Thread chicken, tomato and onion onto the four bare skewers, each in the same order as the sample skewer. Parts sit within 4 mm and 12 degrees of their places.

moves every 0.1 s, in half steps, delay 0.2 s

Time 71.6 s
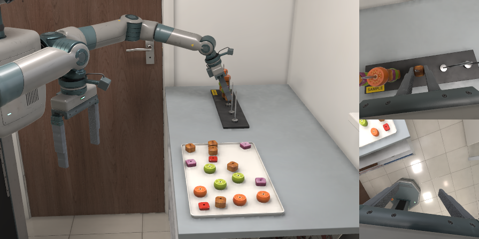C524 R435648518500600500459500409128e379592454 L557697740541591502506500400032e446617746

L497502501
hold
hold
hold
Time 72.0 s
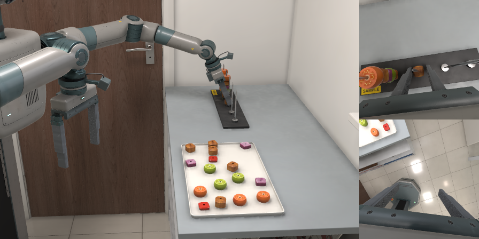C524 R435648517500600500459500409128e379592454 L557701740541591502505500400047e447617745

L489472498
L482444495
L465412484
L452396468
L446402436
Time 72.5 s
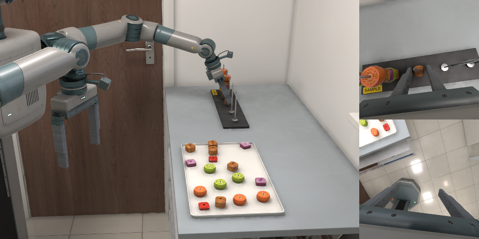C524 R435648517500600500459500409128e379592454 L556696739541591502505500400047e444617748

L449420407
L458446379
L465466364
L469482355
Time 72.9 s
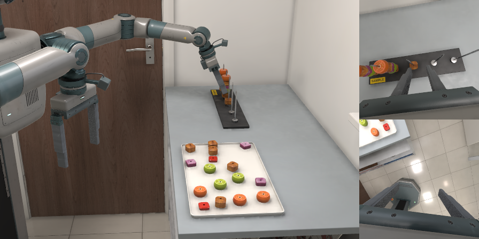C524 R435648517500600500459500409128e379592454 L548682730541591502506500400047e439616751

L471492354
Re502500501 L471498354e548484467
L475502352
L475504352
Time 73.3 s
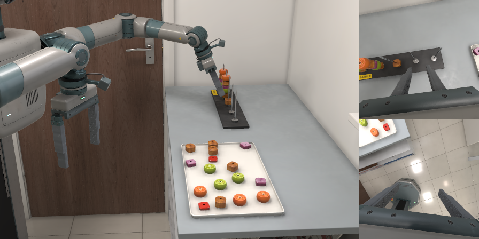C524 R435648517500600500459500409128e379592454 L544680708541591503506500400047e444615748

L477506353500500500510
L477508353
L477508353
L474510354e574480427
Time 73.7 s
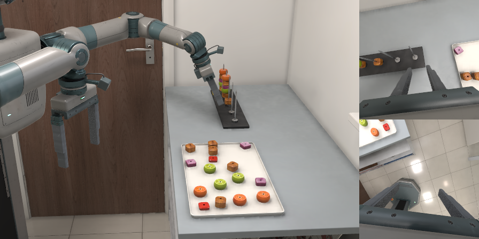C524 R435648517500600500459500409128e379592454 L541681685541591503506500400057e453612741

L475512352e578480417
L476512355
L476512355
L474516354
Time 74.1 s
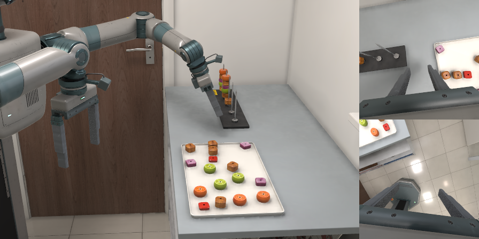C524 R435648517500600500459500409128e379592454 L538683662541591503506500400057e465610729

L474516354
L474518354e570498386
L474518354e567498376
L474520354e561498375
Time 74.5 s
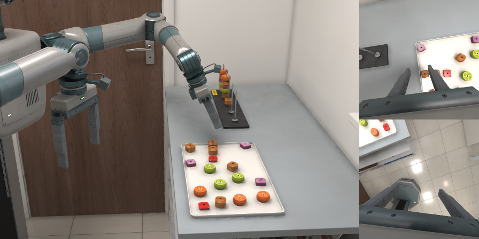C524 R435648517500600500459500409128e379592454 L535686640541591503506501400057e477609713

L473524355e555502369
L474528358
L472532364
L473534384
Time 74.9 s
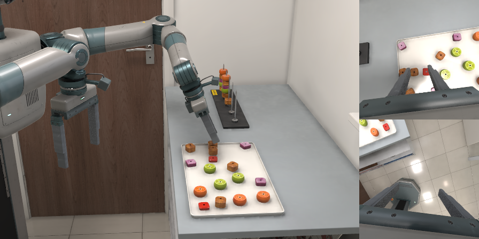C524 R435648517500600500459500409128e379592454 L531689617541591503506500400057e486609693

L478532409
L487524443
hold
L495504489
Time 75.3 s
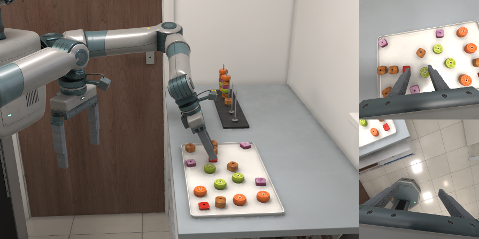C524 R435648517500600500459500409128e379592454 L528695599541591503506501400057e490612678

hold
hold
hold
hold
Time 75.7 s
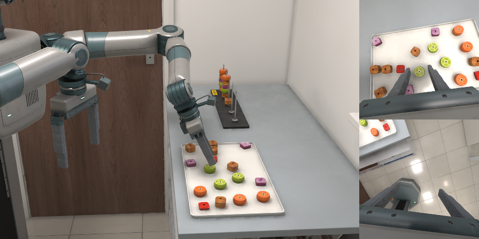C524 R435648517500600500459500409128e379592454 L527696597541591503506500400057e490613677

L499498502
L499498504
L501500506
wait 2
L499498502
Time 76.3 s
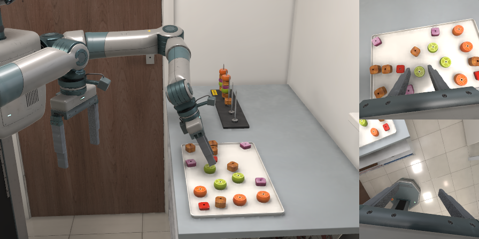C524 R435648517500600500459500409128e379592454 L528696597541591503506500400057e490613677

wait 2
L496524502
L496546502500500500497
L496558502e503528488
L499548502498500499497e501526491
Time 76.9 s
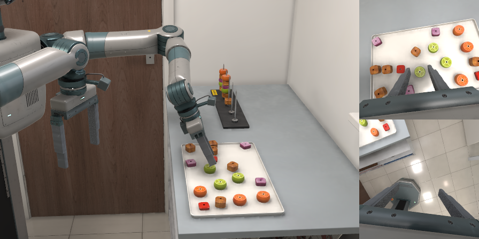C524 R435648517500600500459500409128e379592454 L528698597541591503506500400056e490615677

L497530501
L497514501500500500497
L497504501500500500500
L497500501500500500497
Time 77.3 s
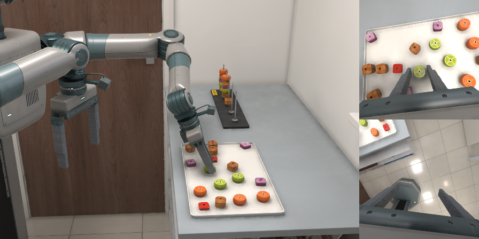C524 R435648517500600500459500409128e379591454 L528705597541591502506500400047e490617677

hold
L497498501500500500497
hold
hold
